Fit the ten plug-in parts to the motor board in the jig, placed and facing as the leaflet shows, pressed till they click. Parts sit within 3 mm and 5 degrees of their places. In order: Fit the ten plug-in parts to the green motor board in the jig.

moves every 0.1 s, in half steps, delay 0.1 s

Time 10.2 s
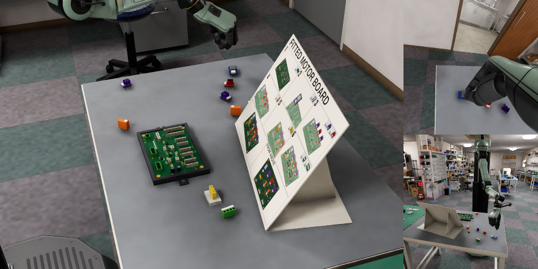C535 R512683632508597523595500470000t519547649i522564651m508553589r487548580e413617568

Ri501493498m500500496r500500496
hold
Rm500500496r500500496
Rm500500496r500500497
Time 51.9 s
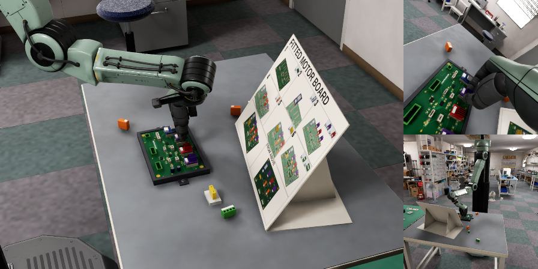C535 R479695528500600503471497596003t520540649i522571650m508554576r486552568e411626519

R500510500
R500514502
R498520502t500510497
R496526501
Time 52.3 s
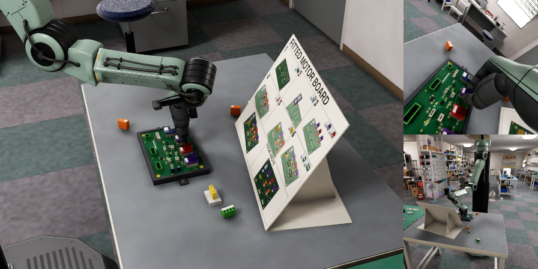C535 R480696528500600503471497596002t520540649i522570650m508554576r486552568e411626519

R494526501
hold
R498514502
R498510502
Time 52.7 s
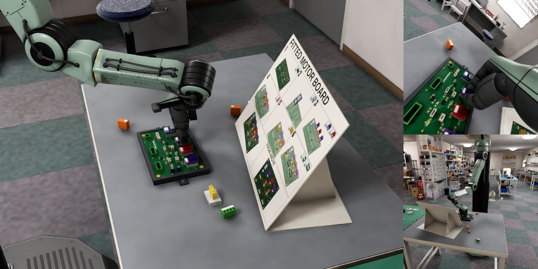C535 R479698528501600503471497596002t519540649i521570650m508554576r486552568e411626519

R498508502
hold
hold
R498504502t500505499i500496499
R498502500t501500500i500500501
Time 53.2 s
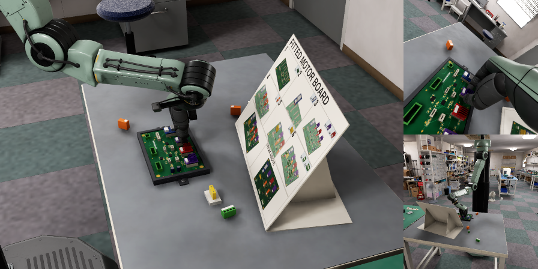C535 R479697528500600503471498596002t519540649i521570650m508554576r486552568e411626519

R500502500t500499500i500501500
R498496502
R495474503500502500500t500499500i500501499
R489452506498506502500t500499500i500501500
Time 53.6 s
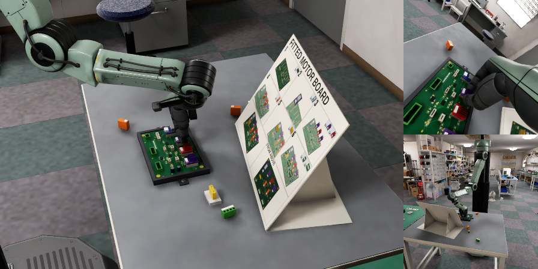C535 R479697528500600503471497596005t519538649i521572650m508554576r486552568e410626519

R465450516497518506500t500496500i499505500m500500501r500500501
R436462527498532512500t500495500i499507500m500500502r500498505
R416482536497544516500m500499508r500499506
R410496541497550518500m500499506r500499506
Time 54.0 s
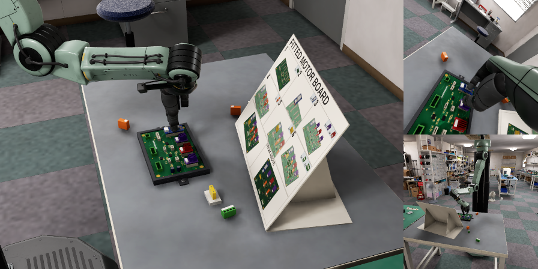C535 R471687532496600501485498599011t519535649i521576650m508554577r486551569e400631521

R405504542501552518500m500497506r500499506
R406506540503550519500m500498505r500498505
R413508535503546517500r500499504
R428514530503540515500
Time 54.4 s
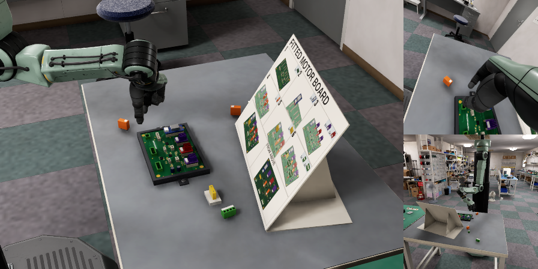C535 R451687541484599504523499597012t519533649i520579650m509551585r487549578e375636527

R452522518504526511500m499501502
R476528508503512505500
R493520503
Rm500501501
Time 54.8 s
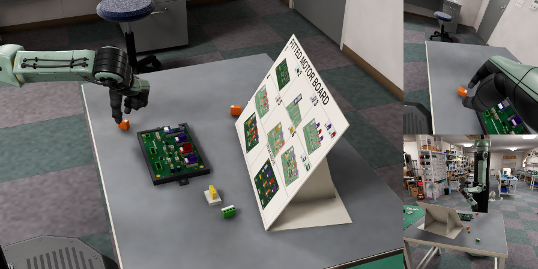C535 R439691546478597511543500590013t519533649i520579650m508551588r486549579e360636531

Rm500501501
Rm500501501
R497500504t500502500i500499500
R495506515t500503500i500498500
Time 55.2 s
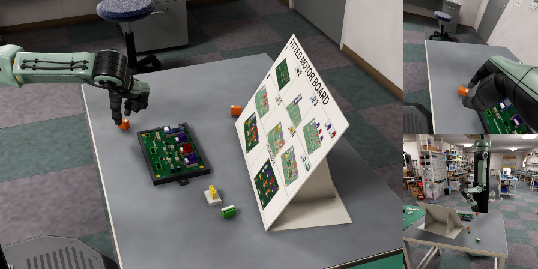C535 R439692546478597511543500590013t519533649i521579650m508552589r486549579e360636531

R495514526t501507499i501494499m500500498r500500498
R496522524498500500500t500501500i499500500m500501500r500500501
R495526515t500499500i499500500m500500501r500500501
R497526508
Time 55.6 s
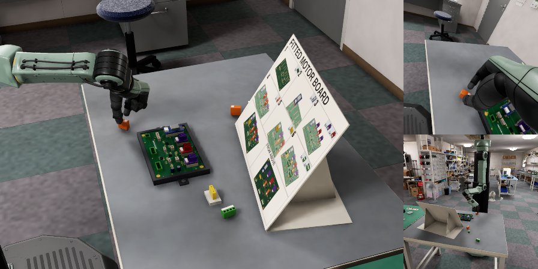C535 R439695550478597510543500590007t520538648i521576650m508552588r486549579e359636531

R500524500
R500514498t500499500
hold
hold
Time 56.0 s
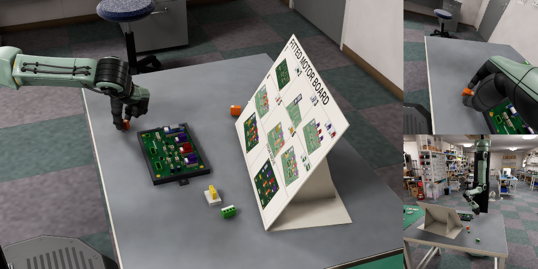C535 R438700551478597510543500590010t519535649i520578650m508552590r486549580e358636531

R500502500t500502500i500499500
R500504500t500505500i500496500
Rt500505500
Rt500505500i501495500
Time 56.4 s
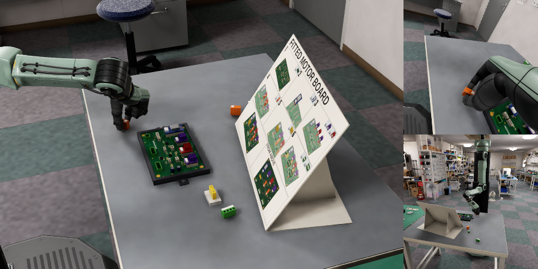C535 R438700551478597510543500590006t520538649i521575650m508552590r486549580e358636531

Rt500504500i501495500
Rt500504500i501495500
Rt500501500i500499500
Rt500505498i500496498m500500499r500500499
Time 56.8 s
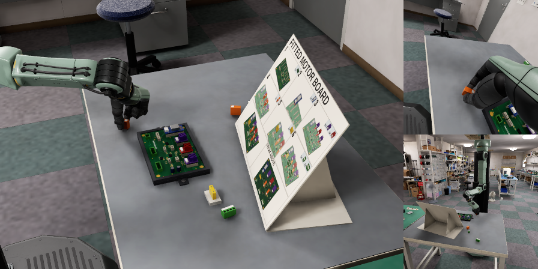C535 R438700551478597510543500590001t519541649i522571651m508552590r486549580e358636531

Rt501509497i501493497m500499496r500500496
R500488500i501492497
R500470500m500500496r500500496
R500450500m500500496r500500497
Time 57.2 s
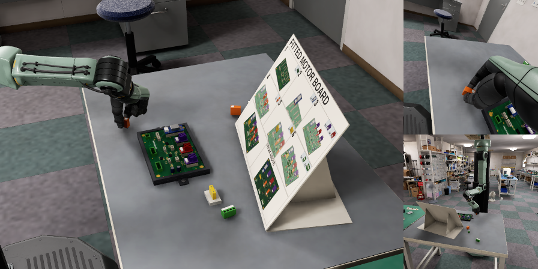C535 R438698551478597510543500590000t519542648i521571650m508551586r486549576e358636531

R504436499500504502500m500500496r500500497
R524434490502516502500m500500496r500501497
R548444482502530500500
R572466472502544500500m500500496r500501497
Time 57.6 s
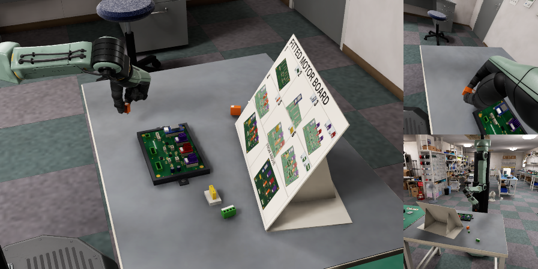C535 R442685549479597512550500586000t519542648i521571650m508552581r486549572e358636531

R587488465502556500500
R596498462500560498500m500500497r500501497
R596502462500562498500m500501498r500501497
R592500461501564496500
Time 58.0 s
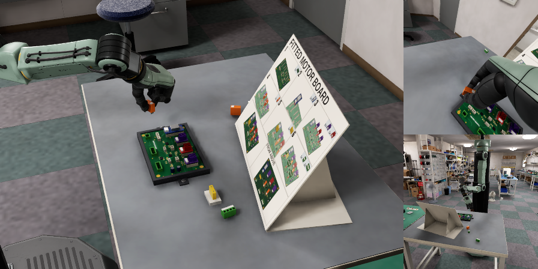C535 R461682542486597521581499559000t519542648i521571650m508552578r486550569e364636530

R584500460499564496500
R574500462499566496500m500501499r500501500
R562500462499566496500
R543502463499562496500
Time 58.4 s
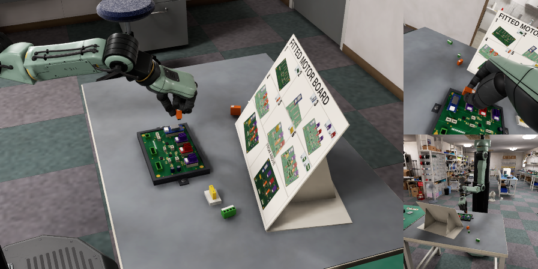C535 R479682533498597526599499513001t519542648i521571650m508554576r486551567e368636529

R531500465497560495500
R518500469497558495500
R508500469497556495500
R495502469498554498500
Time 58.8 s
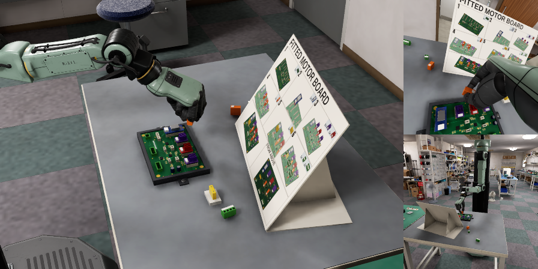C535 R486682525511597523595497469001t519542648i521571650m508554576r486552568e365636529

R485502469498554498500
R479502470496554497500
R473502469496556499500
R467502468498558500500
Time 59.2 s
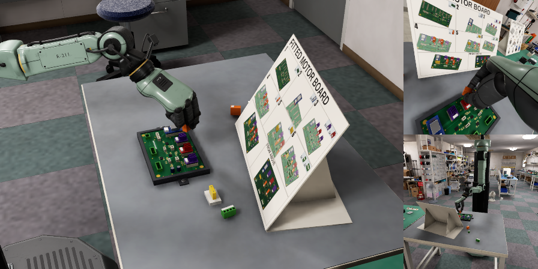C535 R483682518521597516575495434001t519542648i521571650m508554576r486552568e360636529

R465502465498560500500
R464508465496562501500
R470526472496552501500
R479548480498536502500
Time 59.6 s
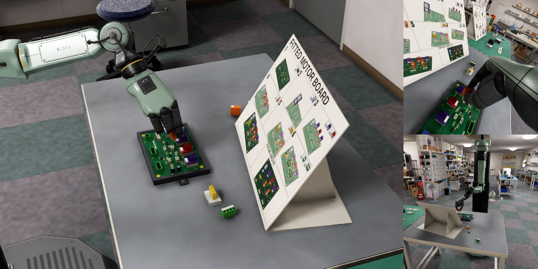C535 R476683510526596504538494408001t519542648i521571650m508554576r486552568e359636528

R488554490498520502500
R494544497
R498524500
hold
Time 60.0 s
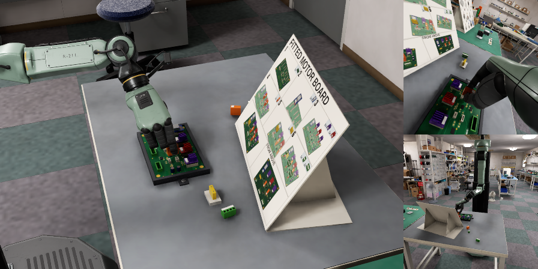C535 R474693508526597500526493404001t519542648i521571650m508554576r486552568e361636528

R500502500
hold
hold
R500502500504502501500
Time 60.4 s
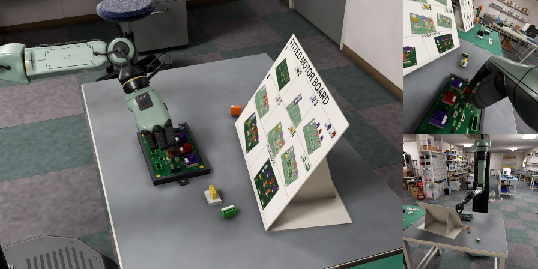C535 R474694508526597500526493404001t519542648i521571650m508554576r486552568e361636528

R500506498506504501500
R500508498504504503500
R500508500502502502500
R500508500
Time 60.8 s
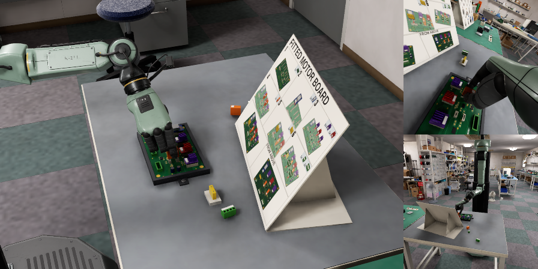C535 R474695508525597502524496403001t519542648i521571649m508554576r486552568e362636528

R500508500
hold
R500506500
hold
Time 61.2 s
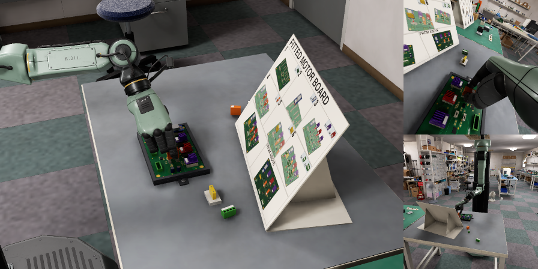C535 R474695508525597502524496403001t519543648i521571649m508554576r486552568e363636528

hold
R498510500t502511497i501490498
R498514500t503520493i503482494m500500501r500499501
R498522502t504527489i505474489
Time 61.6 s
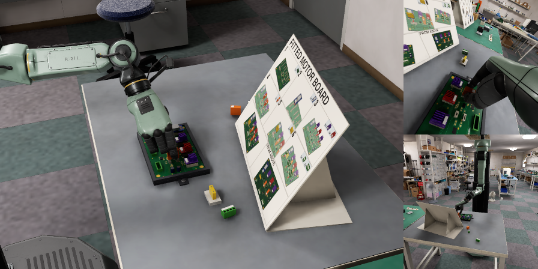C535 R474696508525597502524496403000t520543648i521571650m508554576r486552568e363636528

R496530501t504527489
R494530501r500501499
R494528499t502526490i505473489m500500499
R496520499
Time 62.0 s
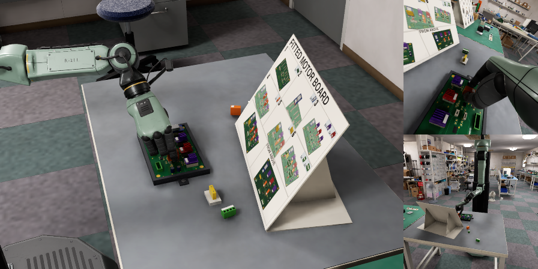C535 R474697508526597502524495403000t520544648i522570650m508554577r486552568e363636528

R498516500
R498514500
hold
hold
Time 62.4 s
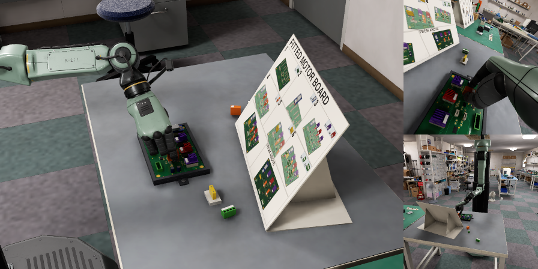C535 R474697508526597502524496403000t520544648i521570650m508554576r486552567e362636528

R498508500t501514495i502486495
R498502500t499500500i500499500
R498502500t500499500i500501500
R498498500
R499474504t500500499i500501500
